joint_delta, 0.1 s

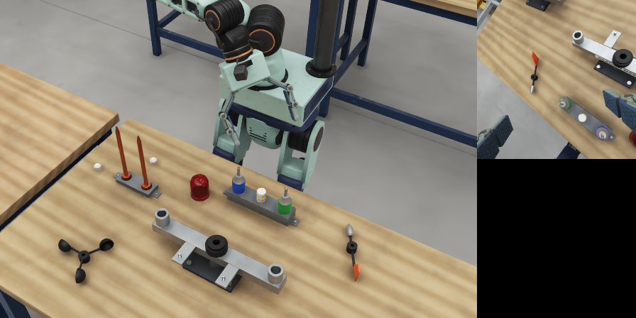R joints -112 -68 -59 137 -54 62 29, 333 175 303, 15 49 -86, 75 -62 -22, 135. Torso joints 428. Base. Camera 1195 609 1173, -61 -36 -71, -51 86 0

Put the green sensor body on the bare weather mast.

R464535473500490495528463 T499 B500500500
